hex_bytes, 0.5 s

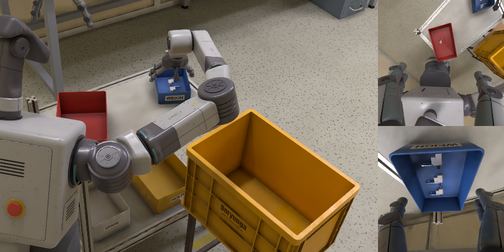R 21 1146 1506, -7 90 42, -99 0 -17, 126, tips 0 -76 145, 12 74 146, -12 74 147. L -285 747 1201, 0 100 0, 99 0 -16, 126, tips 0 75 145, 12 -74 147, -12 -74 147. Camera 1879, 5 68 73, 100 -7 0

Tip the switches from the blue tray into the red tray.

84280B8997FC806801000800800800800800800800800800800800800800800800000800800800800800800800800800
